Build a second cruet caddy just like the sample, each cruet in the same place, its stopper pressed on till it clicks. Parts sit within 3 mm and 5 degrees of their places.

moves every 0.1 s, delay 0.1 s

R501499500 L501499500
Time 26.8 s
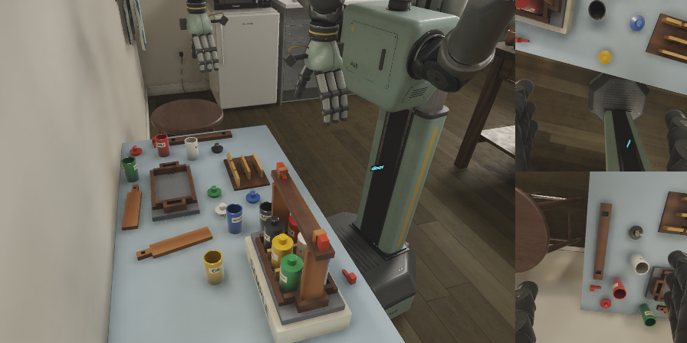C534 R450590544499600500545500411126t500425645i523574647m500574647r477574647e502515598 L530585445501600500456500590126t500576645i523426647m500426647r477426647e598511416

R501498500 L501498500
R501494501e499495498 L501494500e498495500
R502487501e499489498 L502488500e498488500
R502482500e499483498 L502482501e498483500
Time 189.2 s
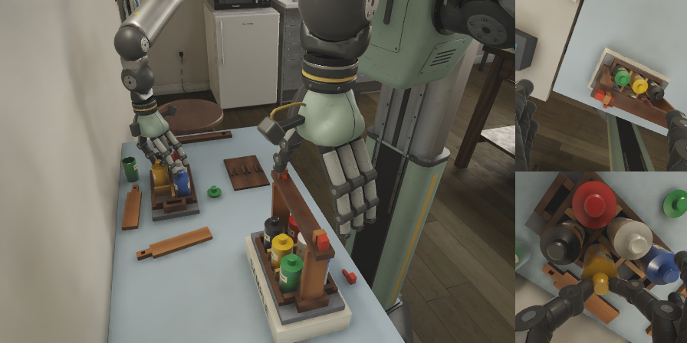C534 R426634460505600497588494452011t500485644i523578645m500513645r477578645e448527522 L516573349501600500442500582126t500576645i523426647m500426647r477426647e584479329

R501504500
R501503500
hold
R501500501
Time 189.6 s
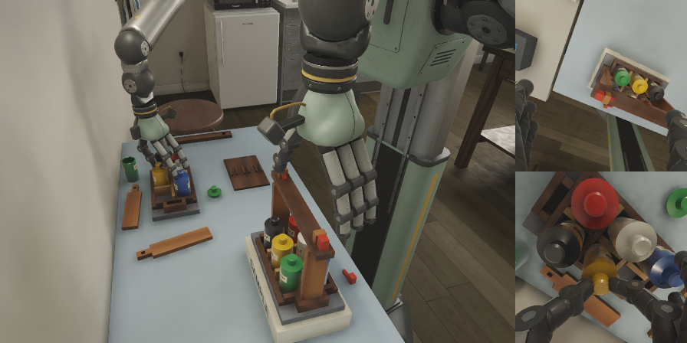C534 R426635460505600497588494452011t500485644i523578645m500513645r477578645e448528522 L516573349501600500442500582126t500576645i523426647m500426647r477426647e584479329

hold
hold
Rt500513495m500481492
Rt500502499m500496499
R501499500t500499500m500501500
hold
Rt500499500
Rm500500499
Rt500499500m500501500
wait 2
R501492501t500498500m500502500
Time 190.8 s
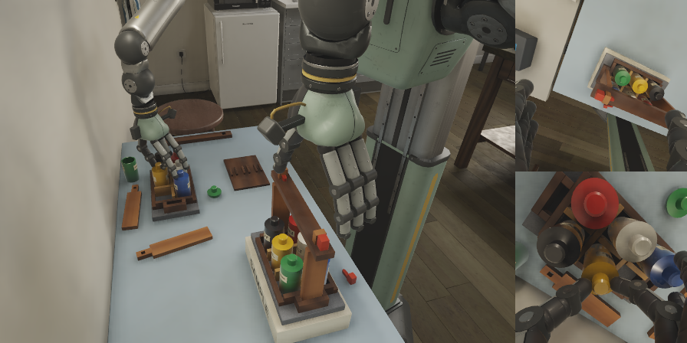C534 R426635460505600497588494452017t500482644i523578645m500516646r477578645e448528522 L516573349501600500442500582126t500576645i523426647m500426647r477426647e584479329

R501483501t500495500i500510495m500505500r500510495
R501476500i500514492m500505501r500514492
R501474500t500496501i500514492m500504501r500514492
R501482500t500497501i500513491m500503501r500513492
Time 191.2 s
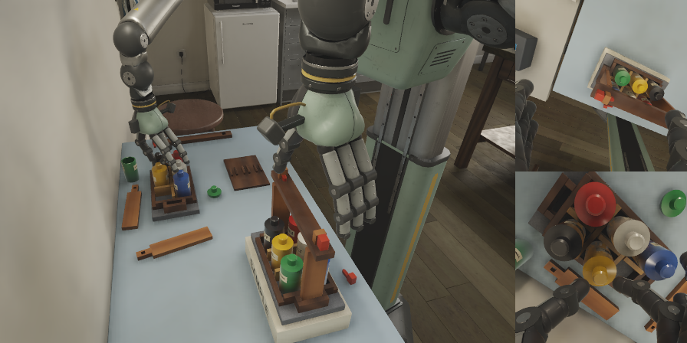C534 R426628460505600496588494453025t500478644i523588640m500521646r477587640e449524524 L516573349501600500442500582126t500576645i523426647m500426647r477426647e584479329

R501493501i500510493r500510493
Ri500508494r500509493
Ri500506496
Rt500499500
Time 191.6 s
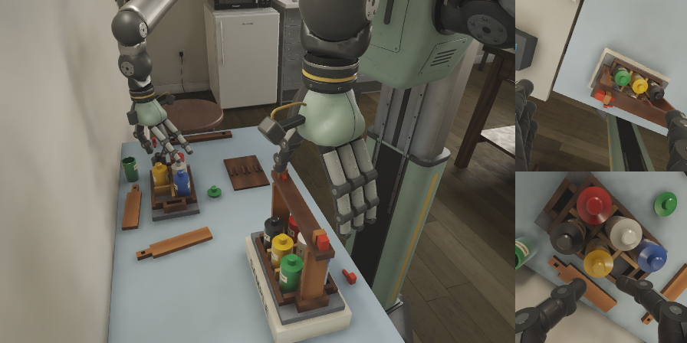C534 R426625460505600496588494452029t500476645i523600631m500523647r477600631e449523524 L516573349501600500442500582126t500576645i523426647m500426647r477426647e584479329

Rt500492502i500497502m500508502r500497502
Rt500476505i500490508m500523504r500488509
Rt500459502i500481512m500540502r500480513
Rt500459499i500479511m500541498r500477513
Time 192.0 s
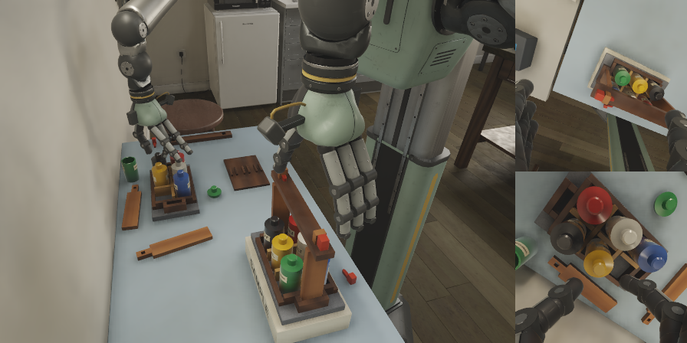C534 R426625460505600497588494452056t500463649i523593637m500537650r477595635e449523524 L516573349501600500442500582126t500576645i523426647m500426647r477426647e584479329

Rt500468496i500485507m500527496r500483509
Rt500482496m500515496
Rt500491497i500498500r500496502
hold
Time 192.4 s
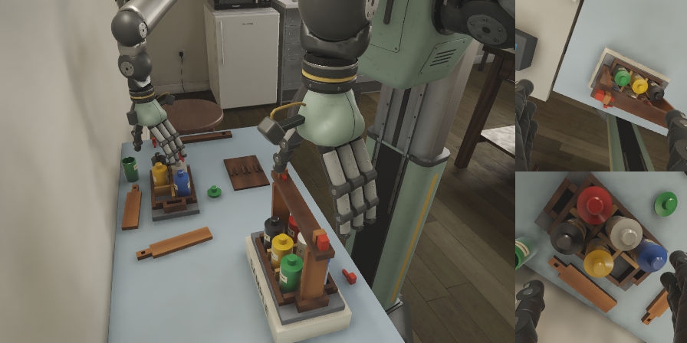C534 R426625460505600497588494452126t500427646i523574647m500571647r477575646e449523524 L516573349501600500442500582126t500576645i523426647m500426647r477426647e584479329

R501499498t500499499i500498500m500499500r500497501
R500496489t500503499i500495500m500495500r500494500e496496487
R499494477t500507499i500492500m500491500r500491500
R497499461t500510500i500490500m500490500r500490500
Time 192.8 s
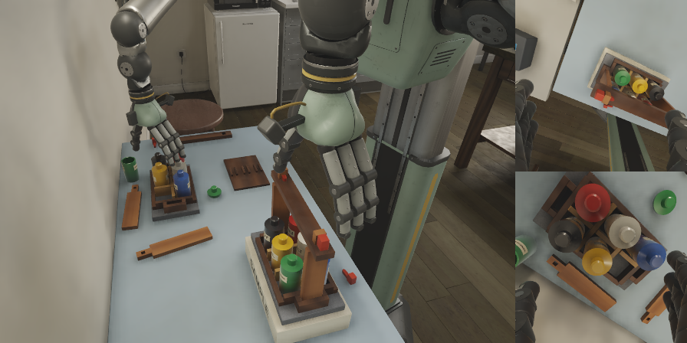C534 R426624457505600496588494452124t500428645i523570647m500569647r477570647e448522519 L516573350501600500442500582126t500576645i523426647m500426647r477426647e584479329

R498507450500498500500t500510500i500490500m500490500r500490500
R500510452499486501500t500509500i500490500m500490500r500490500
R504509462499474501500t500507499i500490499m500489499r500489499
R507507472499464502500t500506499i500489499m500489499r500489499
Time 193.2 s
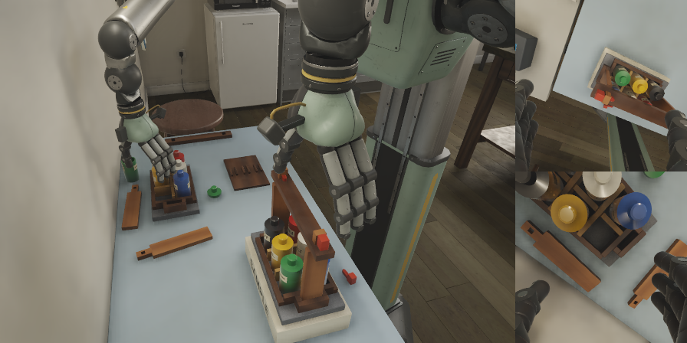C534 R425627437505600497594494466100t500439646i523557647m500556647r477557647e447525500 L516573349501600500442500582126t500576645i523426647m500426647r477426647e584479329

R508505477498458503500t500506500i500489500m500489500r500489500e503494470
R510505479498454503500t500507500i500489500m500489500r500489500e503493472
R511505481499454502500t500508500i500489500m500489500r500489500e504493472
R512505482499454502500t500510500i500489500m500495500r500489500
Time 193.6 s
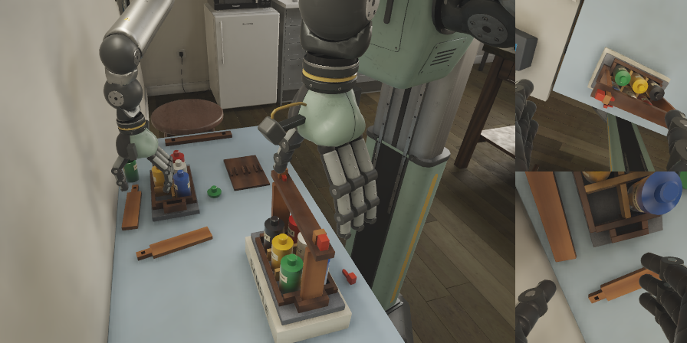C534 R429630425503600498593497537077t500447645i523543646m500541646r477542646e448522488 L516573349501600500442500582126t500576645i523426647m500426647r477426647e584479329

R513504483499456502500t500510500i500495500m500495500r500495500
R515505485499455502500t500510500i500496500m500496500r500496500
R515505485499454501500t500510500m500496500
R516505486500454501500t500500499i500498500m500498500r500498500e506503480
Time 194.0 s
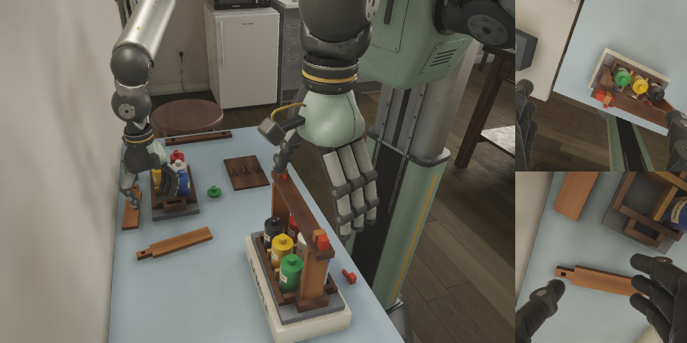C534 R434632419502600499557500582063t500456645i523537646m500537646r477536646e451519479 L516573349501600500442500582126t500576645i523426647m500426647r477426647e584479329

R516506485500455501500t500507499i500494500m500494500r500494500e506507481
R517509485500454501500t500502500i500499500m500499500r500499500e506508481
R516512485500455501500t500502500i500499500m500499500e507510480
R514515487500461501500t500503500i500502500m500502500r500502500e507513481
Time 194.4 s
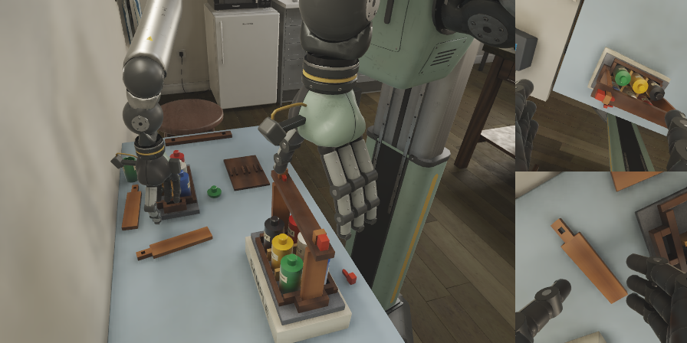C534 R441636412500600500492500600055t500461645i523533647m500534646r477533647e453522471 L516573349501600500442500582126t500576645i523426647m500426647r477426647e584479329

R511518491500469501500e507512482
R507518496500481500500t500502500e506512486
R503514500
R500506501
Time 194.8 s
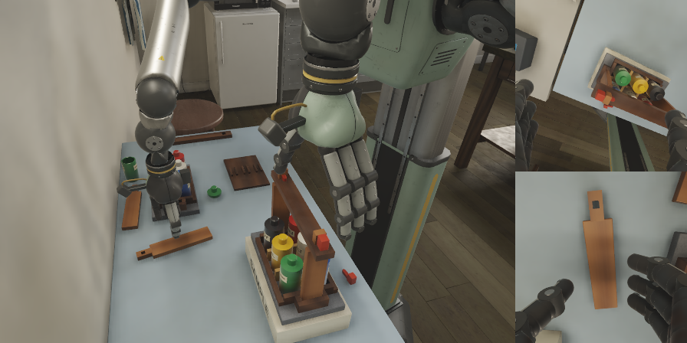C534 R445644408500600501455499589054t500463645i523535646m500535646r477534646e456527466 L516573349501600500442500582126t500576645i523426647m500426647r477426647e584479329

hold
hold
hold
hold
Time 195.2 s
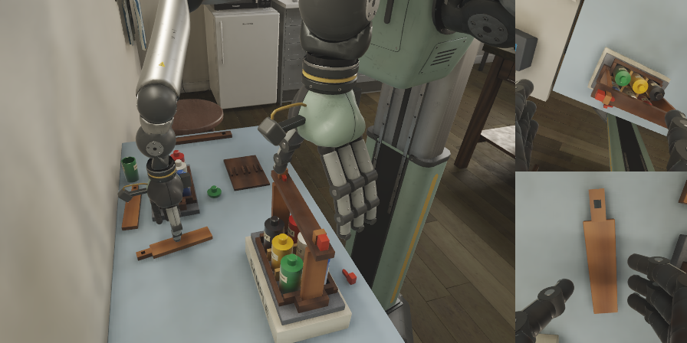C534 R445645408499600501455499589054t500463645i523535646m500535646r477534646e456527466 L516573349501600500442500582126t500576645i523426647m500426647r477426647e584479329

hold
hold
R500499502
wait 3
R500511502500500501500
R500522503e503523496
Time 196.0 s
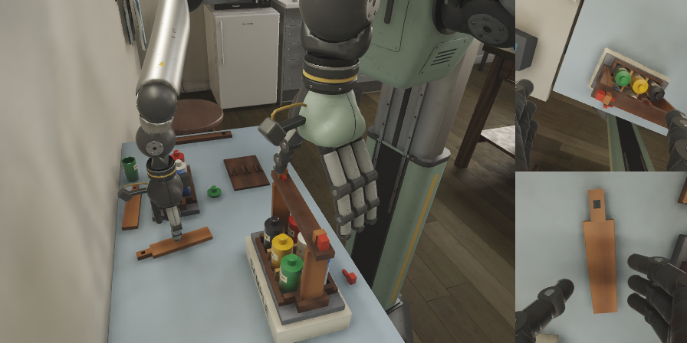C534 R444646408499600501456499590054t500463645i523535646m500535646r477534646e456528466 L516573349500600500442500582126t500576645i523426647m500426647r477426647e584479329

R501526503500500501500e504527497
R500523502t500502500i500498500m500498500r500498500e505523496
R501518501t500505500i500495500m500495500r500495500
R501511501t500508500i500492500m500492500r500492500
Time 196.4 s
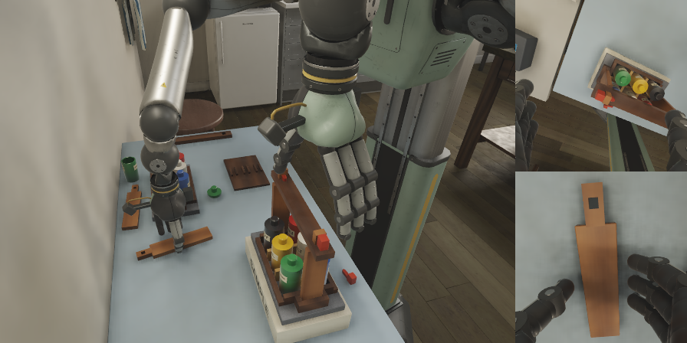C534 R444657409498600501456498590052t500464645i523533647m500533646r477533647e458537465 L516573349501600500442500582126t500576645i523426647m500426647r477426647e584479329

R500505501t500511500i500489500m500489500r500489500
Rt500502500i500499500m500499500r500499500
Rt500510498i500495499m500495499r500495499
Rt500517495i500492498m500492498r500492498
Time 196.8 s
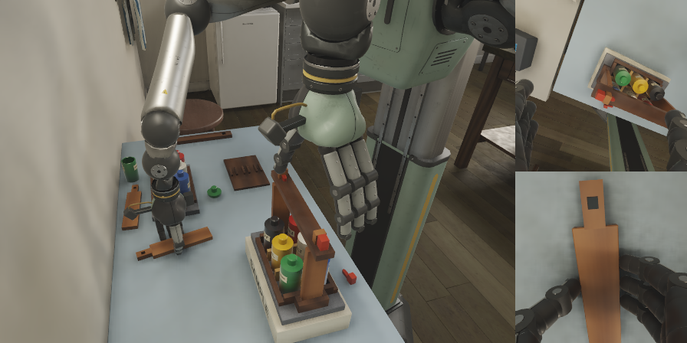C534 R444658409498600501456498590039t500471645i523527647m500527646r477527647e458538464 L516573349500600500442500582126t500576645i523426647m500426647r477426647e584479329

Rt500523492i500488497m500488497r500488497
Rr500488497
Rt500522492i500487497m500487497r500486497
hold
R501498502
R501493502r500487496
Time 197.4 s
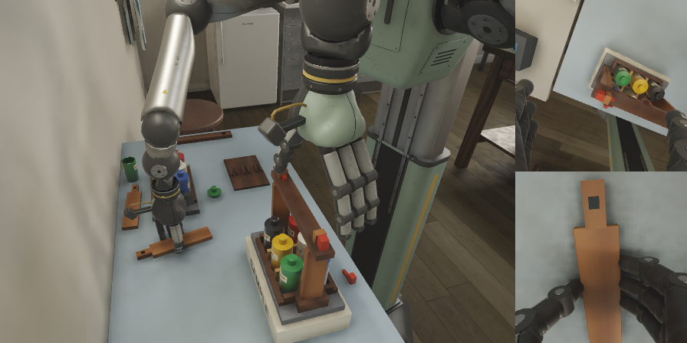C534 R444658409498600501456498590034t500473644i523526646m500525646r477525647e458538465 L516573349501600500442500582126t500576645i523426647m500426647r477426647e584479329

R500486501
R500471502
R499458506
R498450512
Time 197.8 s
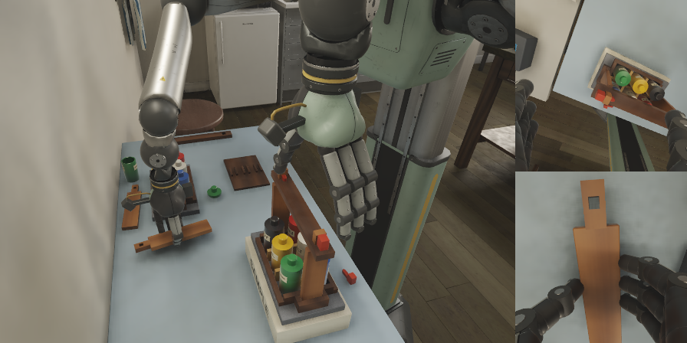C534 R444647409498600501456498590034t500473644i523526646m500525646r477525647e455530468 L516573349501600500442500582126t500576645i523426647m500426647r477426647e584479329

R497449517500502499500
R496457518496514498500
R496467519492527497500
R496475521490534495500
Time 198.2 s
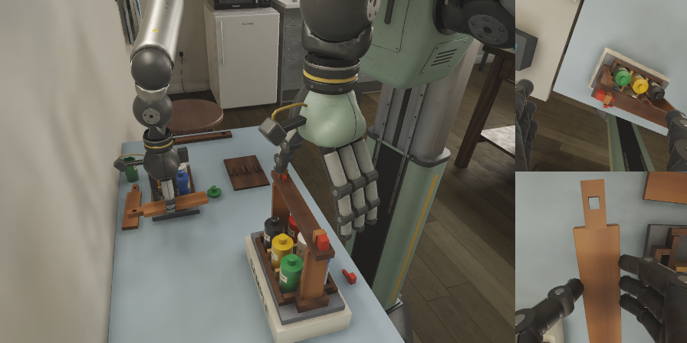C534 R442629416499600495475505597034t500473644i523526646m500525646r477525647e449519484 L516573349500600500442500582126t500576645i523426647m500426647r477426647e584479329

R496478520490534493500
R496480520490534492500
R496481520490534491500
R497484520491533489500
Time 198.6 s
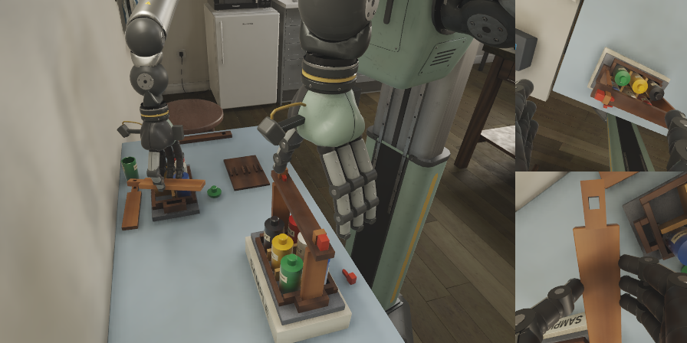C534 R440620424504598479527520594034t500473644i523526646m500525646r477525647e447520508 L516573349501600500442500582126t500576645i523426647m500426647r477426647e584479329

R496485520491533487500
R496486520492533486500e507506543 Le497501500
R496487521492533485500e510504542
R496487520492532484500
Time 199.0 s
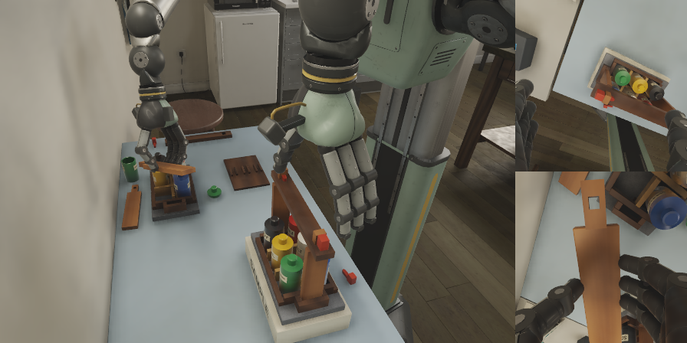C534 R438614433509593463572520566034t500473644i523526646m500525646r477525647e450523528 L516573349501600500442500582126t500576645i523426647m500426647r477426647e584479329

R497489520493531483500
R497490520493530482500
R496490520493530480500
R496491520494529479500
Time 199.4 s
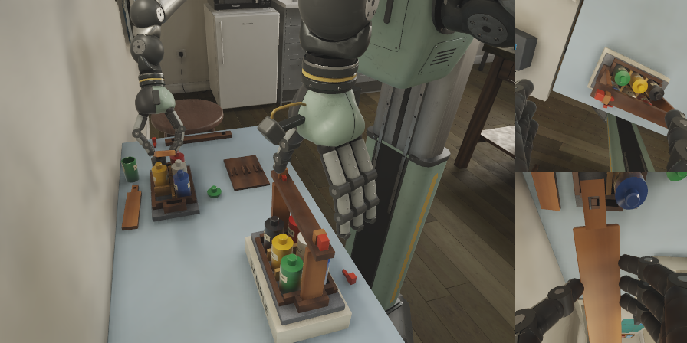C534 R436609441513585448597500525034t500473644i523526646m500525646r477525647e456527544 L516573349501600500442500582126t500576645i523426647m500426647r477426647e584479329

R496492520494528478500
R496492520494528476500
R497492520494527476500
R497492520495525475500
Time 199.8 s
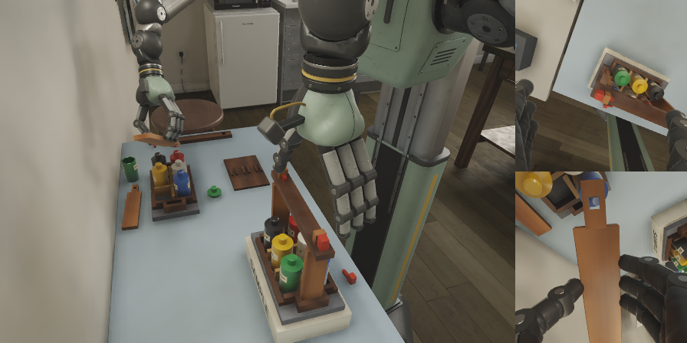C534 R434606451517573434591462481034t500473644i523526646m500525646r477525647e464529556 L516573350501600500442500582126t500576645i523426647m500426647r477426647e584479329

R497493520495524473500
R496494520495523473500
R496494520496522472500
R496494521496521471500
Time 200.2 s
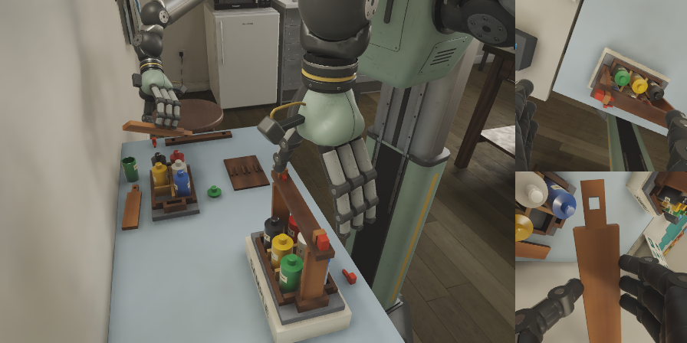C534 R432603458520562424561432460034t500473644i523526646m500525646r477525647e470530564 L516573350501600500442500582126t500576645i523426647m500426647r477426647e584479329

R497495521496520470500
R496496521497519469500
R496498521497518468500
R496500521497516468500
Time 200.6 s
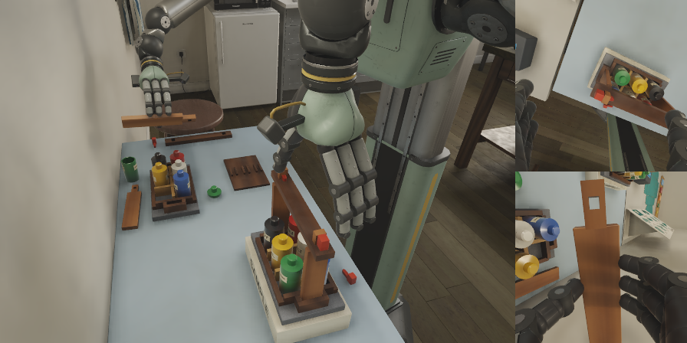C534 R430601467522548415511412453034t500473644i523526646m500525646r477525647e475531568 L516573350501600500442500582126t500576645i523426647m500426647r477426647e584479329

R496501522497515468500
R496503522497514467500
R497506522497513465500
R497510520497511465500
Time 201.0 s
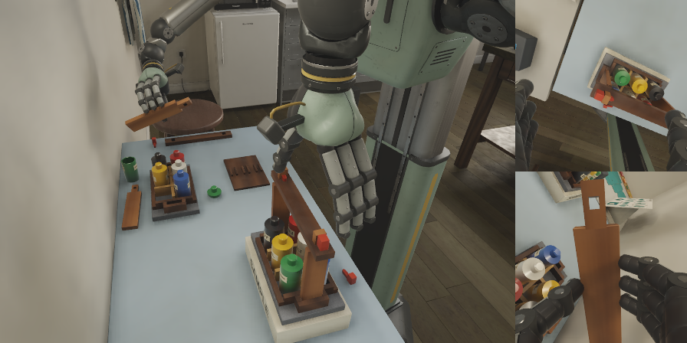C534 R428603477524533409458419460034t500473644i523526646m500525646r477525646e476533570 L516573350501600500442500582126t500576645i523426647m500426647r477426647e584479329

R497513519497510465500
R498518517498509464500
R499521513498507464500
R499525510498505464500
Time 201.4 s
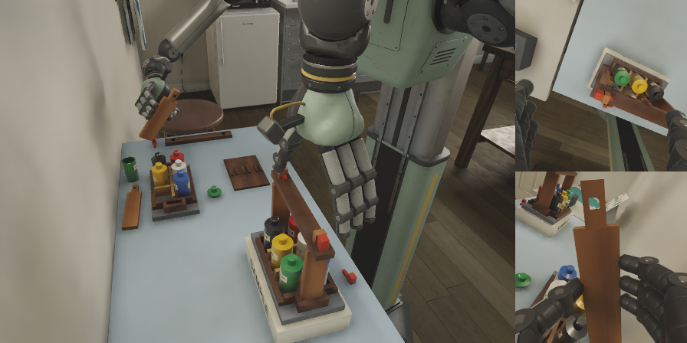C534 R426610484526516405418452470034t500473644i523526646m500525646r477525646e476543567 L516573350501600500442500582126t500576645i523426647m500426647r477426647e584479329

R500528508498504464500
R501529505498503467500
R502528502498502473500
R501521500499501485500e500528481
